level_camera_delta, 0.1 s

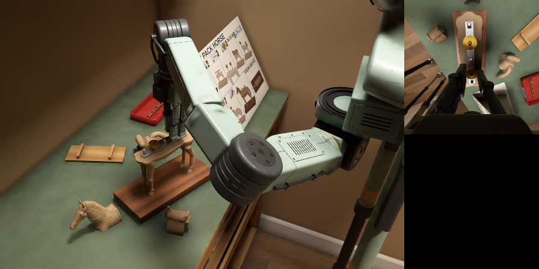R -58 600 820, -1 100 0, -65 0 76, 23. Base. Camera 792, 1 60 80, 100 -2 0

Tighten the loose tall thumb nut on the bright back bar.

R502501502500560499491 B500500500
